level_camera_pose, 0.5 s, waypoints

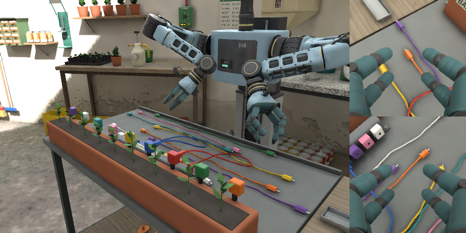R -31 338 1094, -72 68 -9, 1 14 99, 36, tips 19 -26 131, 19 26 131, -19 27 131, -19 -27 131. L 268 333 746, 6 68 -73, -99 -7 -14, 36, tips 19 26 131, 19 -26 131, -19 -27 131, -19 27 131. Base. Camera 478, -1 34 94, 100 3 0
R492584523428568491501514599036t500500500i500500500m500500500r500500500 L567583436506568427401493486036t500500500i500500500m500500500r500500500 B500500500

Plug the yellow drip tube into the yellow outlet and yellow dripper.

R484593538429566524535504594036 L578593437539566435415498447036
